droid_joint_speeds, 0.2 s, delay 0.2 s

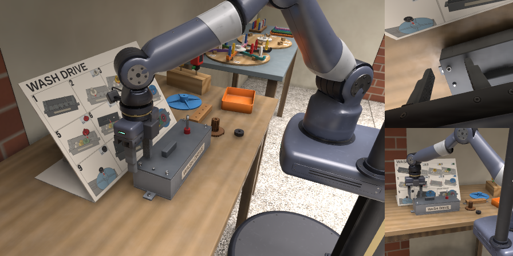R joints -45 55 58 0 67 45, 466 412 83, 0 0 -100, 0 -100 0, 53. Torso joints 496. Base. Camera 154 855 493, 33 -79 -51, -91 -41 4

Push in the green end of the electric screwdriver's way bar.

[0.00, -0.04, 0.03, -0.01, -0.01, 0.00, 0.38, 0.000, 0.000, 0.000, 0.00]
